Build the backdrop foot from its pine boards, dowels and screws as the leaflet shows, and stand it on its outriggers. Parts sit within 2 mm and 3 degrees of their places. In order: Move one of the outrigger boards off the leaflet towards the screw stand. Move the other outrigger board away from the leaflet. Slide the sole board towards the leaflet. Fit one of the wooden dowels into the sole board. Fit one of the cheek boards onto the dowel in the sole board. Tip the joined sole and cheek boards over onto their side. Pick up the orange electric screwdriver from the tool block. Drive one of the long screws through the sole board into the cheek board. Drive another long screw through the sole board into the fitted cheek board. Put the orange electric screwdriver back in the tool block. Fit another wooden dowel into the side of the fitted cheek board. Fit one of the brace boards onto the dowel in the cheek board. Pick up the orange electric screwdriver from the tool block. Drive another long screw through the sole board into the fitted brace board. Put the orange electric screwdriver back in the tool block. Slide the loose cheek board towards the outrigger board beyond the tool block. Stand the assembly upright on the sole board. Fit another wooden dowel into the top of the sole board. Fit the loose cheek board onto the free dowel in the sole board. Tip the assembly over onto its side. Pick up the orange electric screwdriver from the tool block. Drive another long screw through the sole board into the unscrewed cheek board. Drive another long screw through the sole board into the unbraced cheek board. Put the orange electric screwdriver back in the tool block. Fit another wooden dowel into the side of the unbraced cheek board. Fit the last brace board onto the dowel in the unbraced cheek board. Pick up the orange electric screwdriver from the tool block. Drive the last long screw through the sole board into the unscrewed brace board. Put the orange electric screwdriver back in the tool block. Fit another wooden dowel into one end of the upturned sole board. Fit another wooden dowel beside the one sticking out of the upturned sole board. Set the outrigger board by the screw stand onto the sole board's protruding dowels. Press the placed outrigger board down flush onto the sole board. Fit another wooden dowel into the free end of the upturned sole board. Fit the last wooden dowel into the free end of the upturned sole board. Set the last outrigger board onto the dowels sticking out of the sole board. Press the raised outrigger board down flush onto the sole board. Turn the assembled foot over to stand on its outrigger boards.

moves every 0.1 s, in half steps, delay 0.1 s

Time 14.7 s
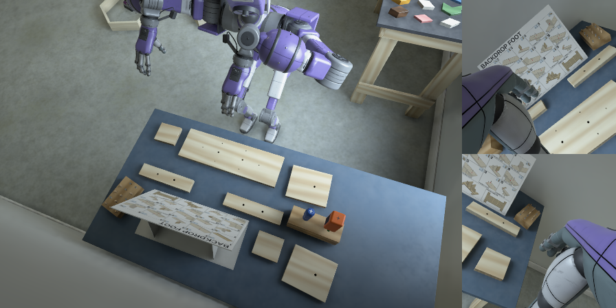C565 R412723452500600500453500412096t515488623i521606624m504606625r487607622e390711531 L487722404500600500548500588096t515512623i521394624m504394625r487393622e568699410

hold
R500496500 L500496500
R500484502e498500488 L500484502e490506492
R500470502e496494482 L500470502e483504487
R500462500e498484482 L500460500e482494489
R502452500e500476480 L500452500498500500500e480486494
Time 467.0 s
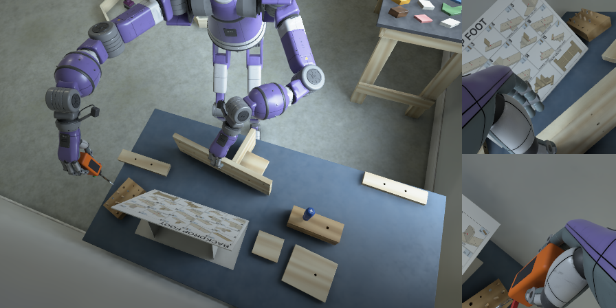C565 R368718347500600497477497403035t514526624i521576625m504577625r487573621e383685444 L472759367500600500564500577044t515483625i521424626m504424625r488423621e553724420

hold
hold
L498498501
hold
hold
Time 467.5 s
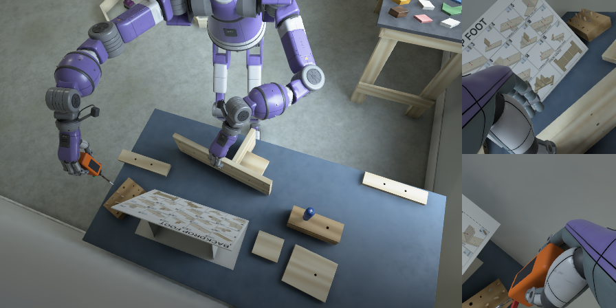C565 R368718347500600497477497403035t514526624i521576625m504577625r487573621e383685444 L472759367500600500564500577044t515483625i521424626m504424625r488423621e553724420

hold
L502510499
L500520500e504504502
L501538502e504510507
L502550499e503520510
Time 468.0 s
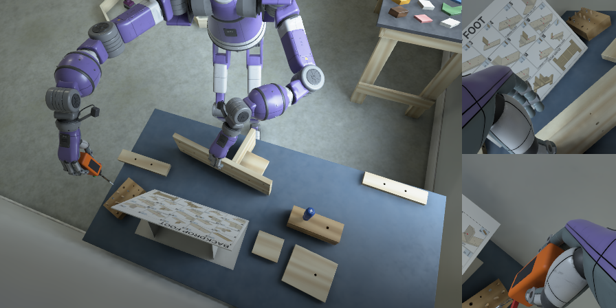C565 R368718347500600497477497403035t514526624i521576625m504577625r488573621e383685444 L472762367500600500564500577044t515483625i521424626m504424625r488423621e553725421

L500558500e500526512
L500560500e498526513
L500552500
L501544502
L501528502
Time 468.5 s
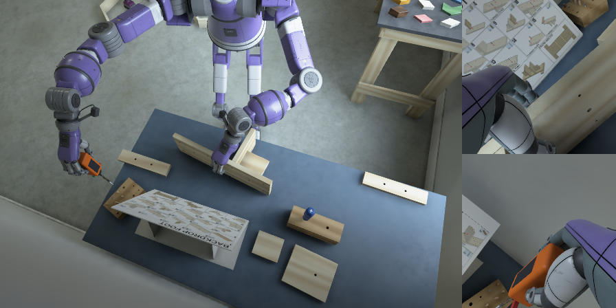C565 R368718347500600497477497403035t514526624i521576625m504577625r487573621e383685444 L472776367500600500564500577044t515483625i521424626m504424625r488423621e553730423

L500514500
L500506500
hold
hold
hold
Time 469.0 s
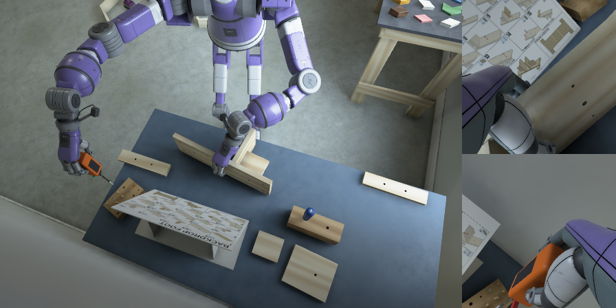C565 R368718347500600497477497403035t514526624i521576625m504577625r487573621e383685444 L472780367500600500564500577044t515483625i521424626m504424625r488423621e552732424

Lt500493500i500506500m500505500r500504500
hold
Lt500494500i500506500m500505500r500504500
Lt500495500i500506500m500505500r500504500
Lt500495500i500506500m500505500r500504500
Lt500495500i500506500m500505500r500504500
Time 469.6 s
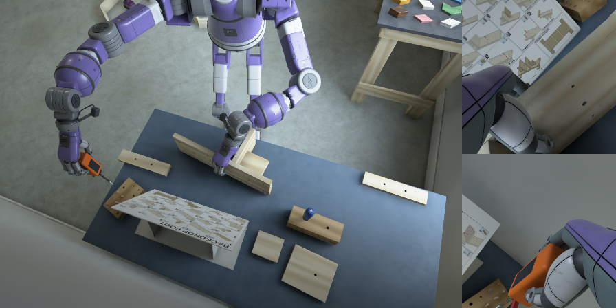C565 R368718347500600497477497403035t514526624i521576625m504577625r487573621e383685444 L472780367500600500564500577028t515475625i521432626m504431625r488429621e552732424

Lt500495500i500506500m500505500r500504500
Lt500495500i500506500m500505500r500504500
Lt500495500i500502500m500505500r500504500
Lt499500500i500501499m500506500r500504500
Lm500506500r500504500
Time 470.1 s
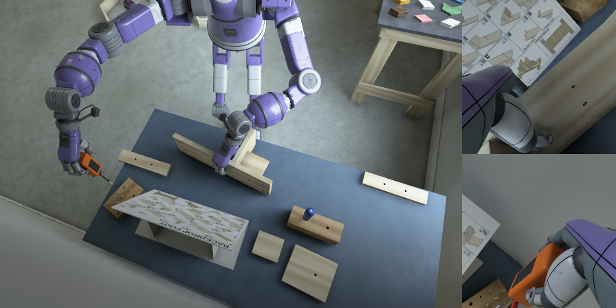C565 R368718347500600497477497403035t514526624i521576625m504577625r488573621e383685444 L472780367500600500564500577017t515470625i521437626m504439626r488435621e552732424

Lt500496499i500504499m500501499r500505500
Lt502475492i499515496m501505497r500508500
Lt505457479i499525490m501511494
Lt508448465i499533483m501516491
Lt508449466i498533483r501508497
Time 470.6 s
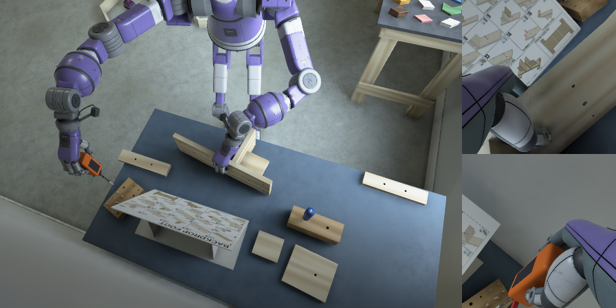C565 R368718347500600497477497403035t514526624i521576625m504577625r488573621e383685444 L472780367500600500564500577013t516467625i522438626m504440625r487443622e552732424

Li497534482m500517491r501509496
Lt507450467
hold
L498500501500500500500
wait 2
L500488500
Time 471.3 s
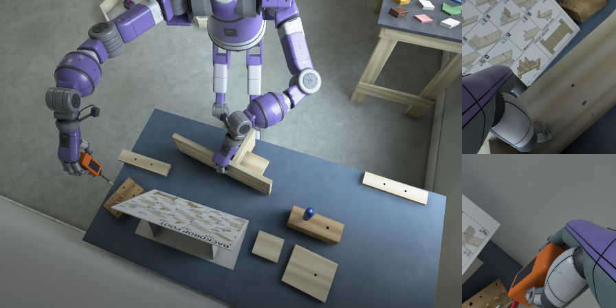C565 R368718347500600497477497403035t514526624i521576625m504577625r488573621e383685444 L472780367500600500565500576012t516467624i521438626m500442625r487444622e553732424

L501476502498500501500
L501452502492500502500
L502436503485498506500
L504428507475496512500t504449466m505514493r501505498
L507432512466496517500
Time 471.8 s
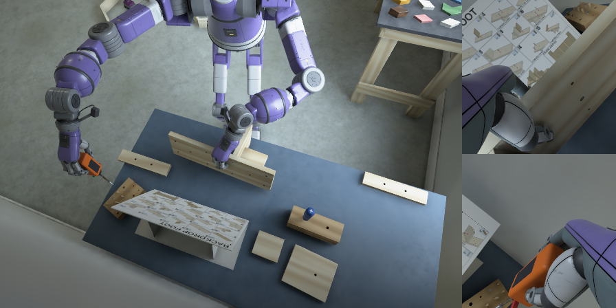C565 R368718347500600497477497403035t514526624i521576625m504577625r487573621e383685444 L472770368496600492564509576011t519467625i521438626m501444624r488447620e555731424

L508440518460498518500
L509450520458498519500t502448465m500513493r500503499
L510458522459496521500e539530545
L511464524458496519500e533538550
L512472525458498519500e524546558
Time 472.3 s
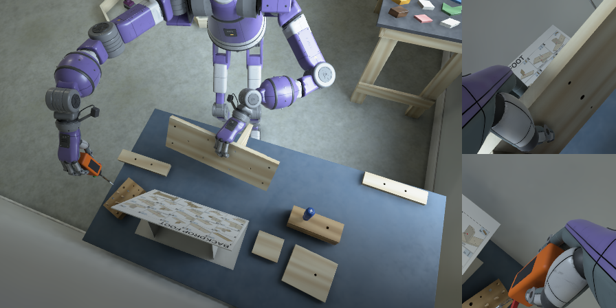C565 R368718347500600497477497403035t514526624i521576625m504577625r488573621e383685444 L474756371478587455555549567012t519468625i521439626m505443624r488448620e568737434

L515474526456498520500e518552568
L514482529456496520500e509560580
L515488531456496520500e495568593
L516494532455496518500t501448465m500512494r501504499e478574607
L514494529457496517500e448580624
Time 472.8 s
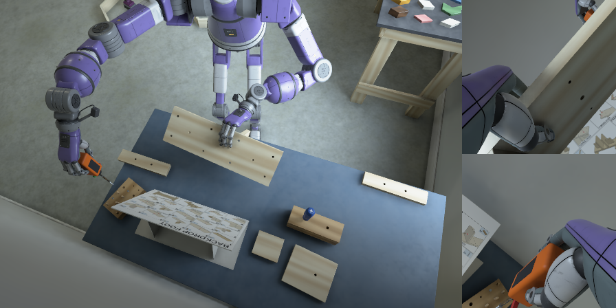C565 R368718347500600497477497403035t514526624i521576625m504577625r487573621e383685444 L477751377465556425540582542012t519468625i521439626m505443624r488448620e571753455

L510494526465498515500e423574624
L512506521477496508500e425552602
L513512515484494504500e468520553
L510508513484496504500e515496506
L508498514481500506500t500448466e540482477
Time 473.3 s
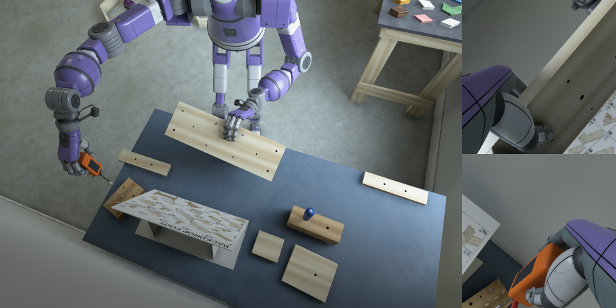C565 R368718347500600497477497403035t514526624i521576625m504577625r488573621e383685444 L481752383463530412529594520011t519468625i521439626m504443624r488448621e559768482

L513504523475500512500e552472466
L520512535466498517500e546472467
L519514538467498514500e523484480
L514510529475498509500
L508502514485500506500
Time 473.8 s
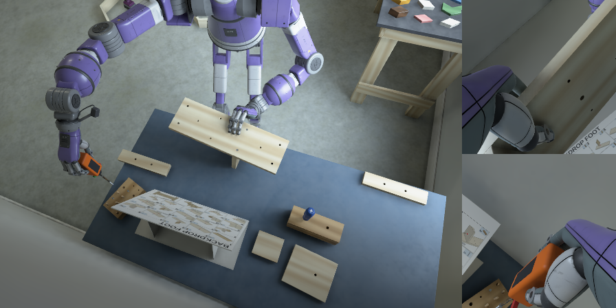C565 R368718347500600497477497403035t514526624i521576625m504577625r488573621e383685444 L484754390462505408518598498012t519468625i521439626m504443624r488448621e567763476

L503498505t499448466
hold
hold
hold
hold
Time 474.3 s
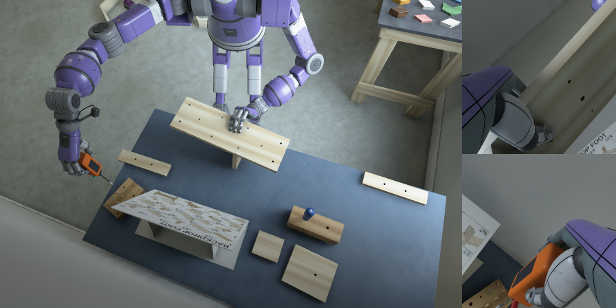C565 R368718347500600497477497403035t514526624i521576625m504577625r487573621e383685444 L485755391462500408516599494012t518468625i521439626m504443624r488448621e567762475

hold
L500498500496500498500
L500500500494500494500
L501502502492498491500t498448466r501505498
L501502502493498488500
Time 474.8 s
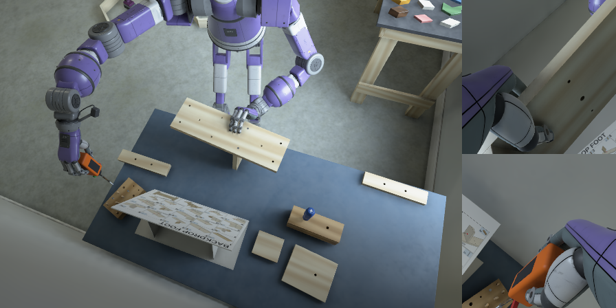C565 R368718347500600497477497403035t514526624i521576625m504577625r487573621e383685444 L485755391462500408519598492012t518468625i521439626m504443624r488448621e567762475

L501500502494500490500
L500500500493500492500
hold
hold
hold
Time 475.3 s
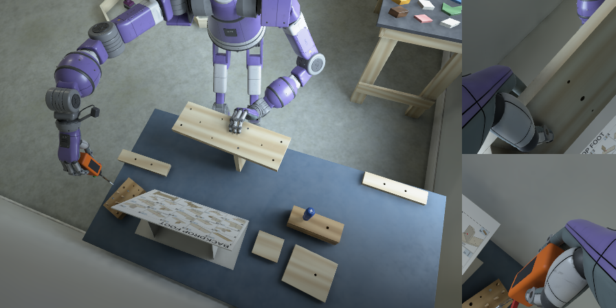C565 R368718347500600497477497403035t514526624i521576625m504577625r487573621e383685444 L485756391463498407526596488012t518468625i521439626m504443625r488447621e569761474

hold
L501496502m501511495r500506497
hold
L501500502
L501504502500500500500
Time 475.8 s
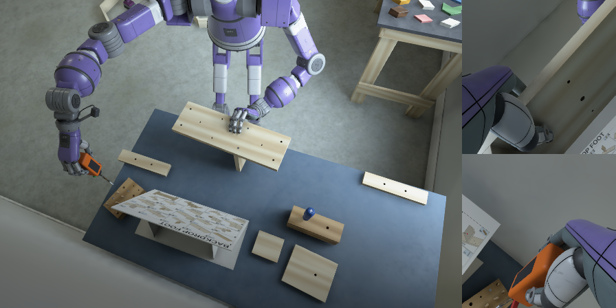C565 R368718347500600497477497403035t514526624i521576625m504577625r488573621e383685444 L485756391463498407525596488012t518468625i521439626m505443625r487447621e569761474

L498506501
L498506501
L501502502498500501500
hold
hold
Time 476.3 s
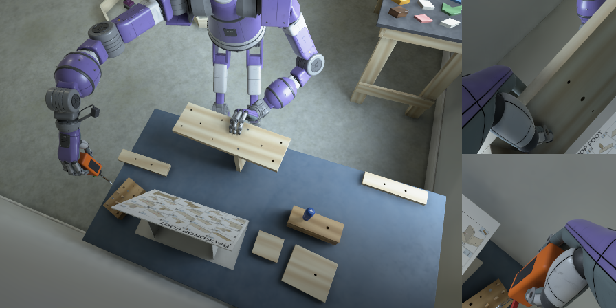C565 R368718347500600497477497403035t514526624i521576625m504577625r487573621e383685444 L485758391462499407525596489012t517468625i521439626m505443625r487447621e568762474

hold
R514488504500498500500
R529476507500496500500
R551460513500494500500
R569446516500492500500
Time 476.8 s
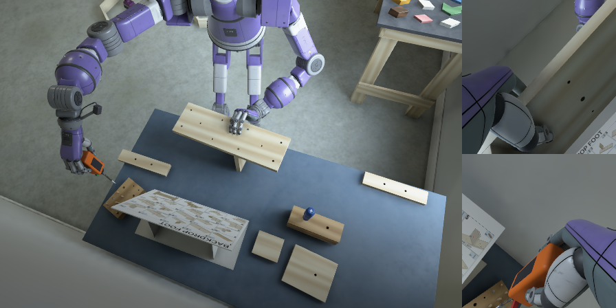C565 R372715347500600497479497402035t514526624i521576625m504577625r487573622e383684445 L485758391462499407525596489012t517468625i521439626m505443625r487447621e568762474

R579438517500490500500
R582438518500490500500
R582440518500490500500
R582438518500490500500e514466497
R582438518502490499500e520464495
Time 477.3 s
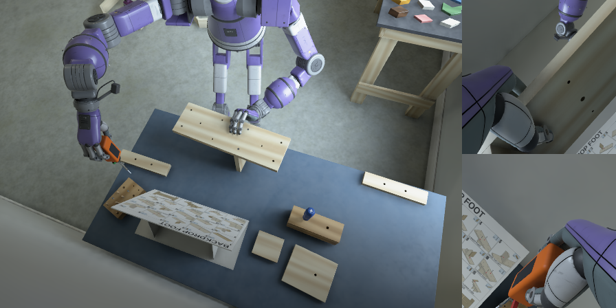C565 R396697352500600497489497401035t514526624i521576625m504577625r487573622e383676447 L485758391463499407525596489012t517468625i521439626m505443625r487447621e568762474

R584440519502488499500e525466491
R586454518500488500500e521474493
R590468518500490500500 Li498532483
R594482520500488500500
R599492520499486498500
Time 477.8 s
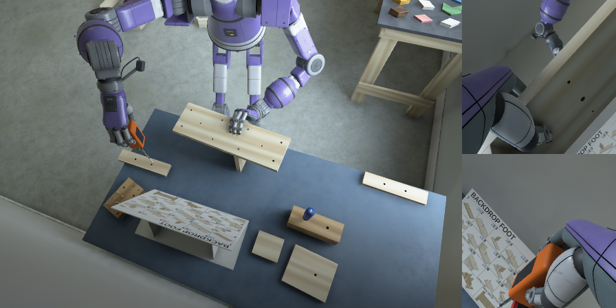C565 R421687357500600497500497400035t514526624i521576625m504577625r487573622e389670444 L485758391463499407525596489012t517468625i521439626m505443625r487447621e568762474

R600496522501488497500
R600498522502488499500e529486486 Lr502507496
R600498522500486500500
R602498523500486500500
R600498522500488500500
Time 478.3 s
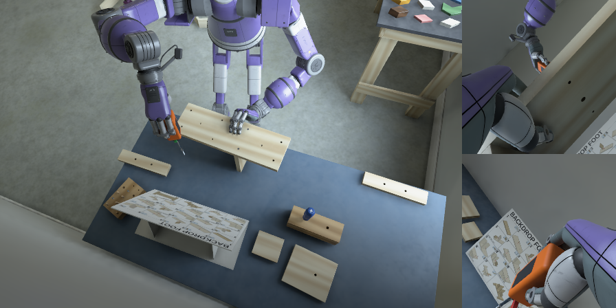C565 R446687362501600497511497401035t514526624i521576625m504577625r487573622e395668440 L485758391463499407525596489012t517468625i521439626m506443625r489447621e568762474

R601496521500488500500 Lm499511495r500506497
R600496522500488500500e551488480
R598500523500488500500e551484485
R601506523499486498500e553488484
R597510521499488498500
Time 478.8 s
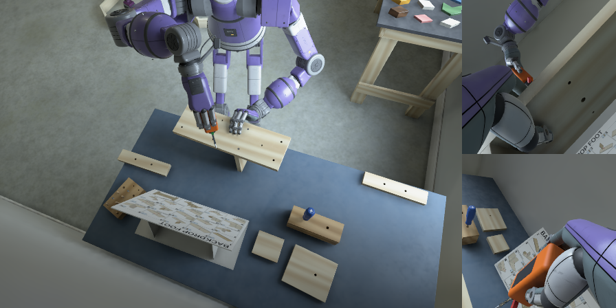C565 R474687368501600498523498403035t514526624i521576625m504577625r487573622e409665435 L485758391463499407525596489012t517468625i521439626m504443625r488447621e568762474

R594514520500488500500
R596516519500488500500
R594518520500488500500
R592520521500488500500e562500492
R573524516499492498500 Lr501507496
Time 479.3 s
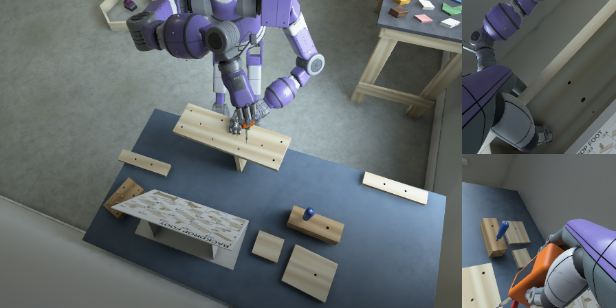C565 R501693373501600498534498406035t514526624i521576625m504577625r487573622e425665430 L485758391463499407525596489012t517468625i521439626m504443625r488447621e568762474

R553528512499494498500
R527532508
R508528502
R501520502
R498508501
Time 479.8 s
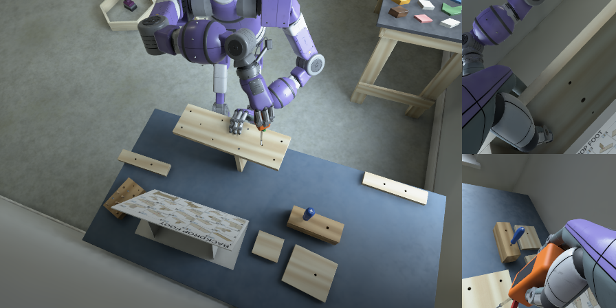C565 R511701375502600498538498407035t514526624i521576625m504577625r487573622e433668428 L485758391463499407525596489012t517468625i521439626m504443625r488447620e568762474

R499502503
hold
hold
R498498501
hold
hold
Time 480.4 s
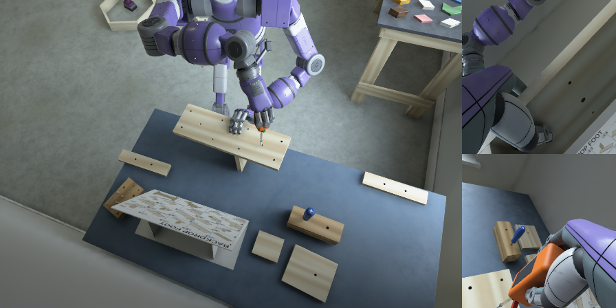C565 R511702375502600498537498407035t514526624i521576625m504577625r487573622e432669428 L485758391463499407525596489012t517468625i521439626m504443625r488447620e568762474

hold
R499496503
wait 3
E508498
E531491
Lm501512494r501506497 E564480
E596470
